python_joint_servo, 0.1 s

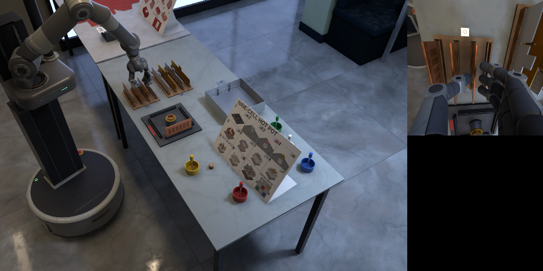R joints -51 45 29 110 -54 34 29, 196 521 895, 4 11 -99, 26 96 11, 16, tips 0 -21 176, 30 18 178, 0 19 178, -30 18 178. Torso joints 844. Base. Camera 1610 -412 2199, -48 49 -73, 71 70 0
arm.servo_j([-0.897, 0.791, 0.515, 1.927, -0.951, 0.592, 0.509])
arm.gripper.move(0.016)
arm.move_thumb(0.000, -0.021, 0.176)
arm.move_index(0.030, 0.018, 0.178)
arm.move_middle(0.000, 0.019, 0.178)
arm.move_ring(-0.030, 0.018, 0.178)
torso.move(0.844)
base.move(0.000, 0.000, 0.000)

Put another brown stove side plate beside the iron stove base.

arm.servo_j([-0.906, 0.802, 0.501, 1.926, -0.958, 0.572, 0.528])
arm.move_index(0.030, 0.019, 0.178)
